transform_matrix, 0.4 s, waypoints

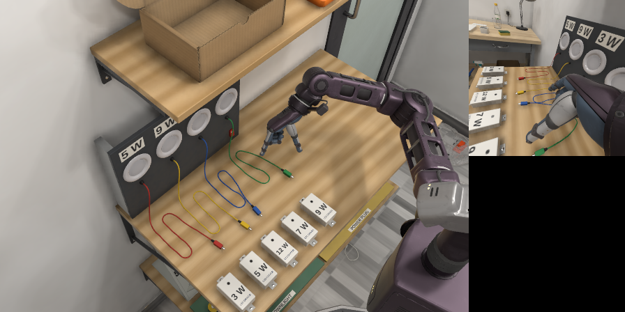R 469 -194 165, -29 37 -88, 78 62 0, 61, tips 13 -11 103, 13 89 104, 5 36 63, -9 33 56, -18 33 50. Base. Camera 200 497 1132, 30 -51 -81, -85 -52 1
matrix: -0.550 0.783 -0.289 0.469 0.690 0.622 0.371 -0.194 0.470 0.004 -0.883 0.165; gripper: 0.061; thumb: 0.013 -0.011 0.103; index: 0.013 0.089 0.104; middle: 0.005 0.036 0.063; ring: -0.009 0.033 0.056; little: -0.018 0.033 0.050
base: 0.000 0.000 0.000

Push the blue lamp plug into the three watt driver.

matrix: -0.549 0.784 -0.290 0.470 0.691 0.621 0.370 -0.194 0.470 0.003 -0.882 0.164; thumb: 0.013 -0.010 0.103; index: 0.014 0.089 0.104; middle: 0.005 0.036 0.062
base: -0.016 -0.069 0.240
